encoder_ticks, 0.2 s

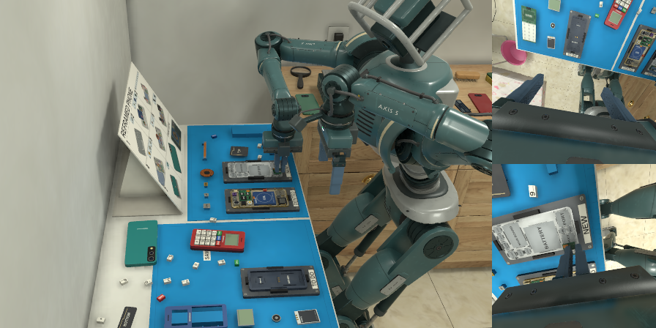R joints 85 32 -102 127 -101 86 6, 311 -96 43, 0 -8 -100, -100 0 0, 7. L joints 10 121 20 126 133 -94 40, 277 311 319, 0 0 -100, 0 -100 0, 110. Torso joints 353. Base. Camera 556 1293 1032, -8 -82 -57, -100 8 3
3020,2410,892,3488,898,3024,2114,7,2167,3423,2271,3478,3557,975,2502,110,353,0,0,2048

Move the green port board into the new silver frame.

3032,2509,869,3532,884,3011,2060,6,2167,3421,2270,3479,3555,976,2503,110,354,0,0,2048
